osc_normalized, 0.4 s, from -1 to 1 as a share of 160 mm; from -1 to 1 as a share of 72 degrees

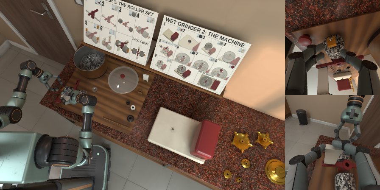R 457 -13 197, 30 86 -40, 95 -22 23, 25, tips 0 -23 145, 12 7 141, -12 30 147. L 562 80 109, -14 -46 -87, 83 -54 15, 35, tips 0 27 145, 12 -26 147, -12 -26 146. Base. Camera 15 -539 1300, 38 1 -92, 3 -100 0

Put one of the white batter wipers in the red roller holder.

[0.001, -0.002, -0.057, 0.000, 0.000, 0.000, 0.85, 0.000, 0.000, 0.000, 0.000, 0.000, 0.000, 0.000, 0.000, 0.000, 0.000, 0.000, 0.000, 0.000, 0.000, 0.000, 0.45, 0.000, 0.000, 0.000, 0.000, 0.000, 0.000, 0.000, 0.000, 0.000, 0.000, 0.000, 0.000]
